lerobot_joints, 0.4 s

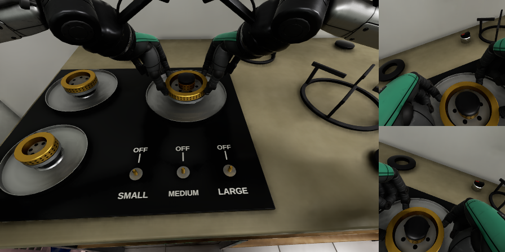R joints 111 50 -79 118 66 -68 80, 568 -48 52, 0 38 -93, 100 0 0, 29, tips 10 17 124, 13 79 125, 7 44 72, -10 40 64, -22 39 59. L joints 115 49 -85 117 67 -66 83, 570 38 50, 0 -39 -92, -100 -2 1, 29, tips 8 -17 124, 13 -78 125, 7 -44 72, -10 -40 64, -22 -39 58. Torso joints 91. Base. Camera 241 -2 284, 63 -2 -77, -2 -100 1
{"right_j1.pos": 111.0, "right_j2.pos": 50.0, "right_j3.pos": -79.4, "right_j4.pos": 118.3, "right_j5.pos": 66.4, "right_j6.pos": -68.4, "right_j7.pos": 79.6, "right_grip.pos": 30, "right_thumb_x.pos": 10.0, "right_thumb_y.pos": 17.1, "right_thumb_z.pos": 124.0, "right_index_x.pos": 13.3, "right_index_y.pos": 78.6, "right_index_z.pos": 125.1, "right_middle_x.pos": 6.5, "right_middle_y.pos": 43.8, "right_middle_z.pos": 72.4, "right_ring_x.pos": -9.7, "right_ring_y.pos": 40.2, "right_ring_z.pos": 64.2, "right_little_x.pos": -21.7, "right_little_y.pos": 39.3, "right_little_z.pos": 58.6, "left_j1.pos": 115.4, "left_j2.pos": 48.6, "left_j3.pos": -84.8, "left_j4.pos": 117.4, "left_j5.pos": 67.2, "left_j6.pos": -65.9, "left_j7.pos": 83.1, "left_grip.pos": 31, "left_thumb_x.pos": 7.6, "left_thumb_y.pos": -16.6, "left_thumb_z.pos": 123.6, "left_index_x.pos": 13.3, "left_index_y.pos": -78.3, "left_index_z.pos": 125.4, "left_middle_x.pos": 6.6, "left_middle_y.pos": -43.7, "left_middle_z.pos": 72.1, "left_ring_x.pos": -9.9, "left_ring_y.pos": -39.9, "left_ring_z.pos": 64.4, "left_little_x.pos": -21.7, "left_little_y.pos": -39.2, "left_little_z.pos": 58.4, "t1.pos": 90.8, "forward.pos": 0.0, "left.pos": 0.0, "turn_left.pos": 0.0}

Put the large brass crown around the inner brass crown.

{"right_j1.pos": 110.6, "right_j2.pos": 49.6, "right_j3.pos": -79.6, "right_j4.pos": 118.4, "right_j5.pos": 66.1, "right_j6.pos": -67.8, "right_j7.pos": 79.6, "right_grip.pos": 15, "right_thumb_x.pos": 15.2, "right_thumb_y.pos": 19.4, "right_thumb_z.pos": 124.3, "right_index_x.pos": 15.0, "right_index_y.pos": 74.2, "right_index_z.pos": 125.0, "right_middle_x.pos": 6.5, "right_middle_y.pos": 43.8, "right_middle_z.pos": 72.4, "right_ring_x.pos": -9.8, "right_ring_y.pos": 40.2, "right_ring_z.pos": 64.0, "right_little_x.pos": -21.5, "right_little_y.pos": 39.3, "right_little_z.pos": 58.6, "left_j1.pos": 115.1, "left_j2.pos": 48.3, "left_j3.pos": -84.8, "left_j4.pos": 117.6, "left_j5.pos": 66.8, "left_j6.pos": -65.4, "left_j7.pos": 83.5, "left_grip.pos": 14, "left_thumb_x.pos": 14.3, "left_thumb_y.pos": -20.3, "left_thumb_z.pos": 124.3, "left_index_x.pos": 14.6, "left_index_y.pos": -75.2, "left_index_z.pos": 125.4, "left_middle_x.pos": 6.5, "left_middle_y.pos": -43.7, "left_middle_z.pos": 72.0, "left_ring_x.pos": -9.9, "left_ring_y.pos": -39.9, "left_ring_z.pos": 64.2, "left_little_x.pos": -21.3, "left_little_y.pos": -39.2, "left_little_z.pos": 59.2, "t1.pos": 90.9, "forward.pos": 0.0, "left.pos": -0.1, "turn_left.pos": 0.0}
